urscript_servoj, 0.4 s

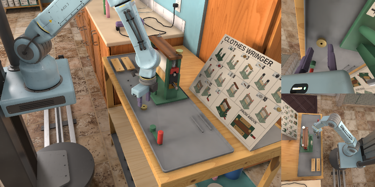R joints 28 43 -3 113 -3 28 19, 470 -237 50, 0 0 -100, 87 49 0, 41. Torso joints 521. Base. Camera 176 -967 644, 28 76 -58, 94 -34 1
servoj([0.4869, 0.7548, -0.0492, 1.9652, -0.0447, 0.4930, 0.3338])
rq_move(111)
set_torso([0.521])
set_base([0.000, 0.000, 0.0000])

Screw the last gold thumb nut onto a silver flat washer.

servoj([0.4918, 0.7763, -0.0471, 1.9682, -0.0355, 0.4633, 0.3395])
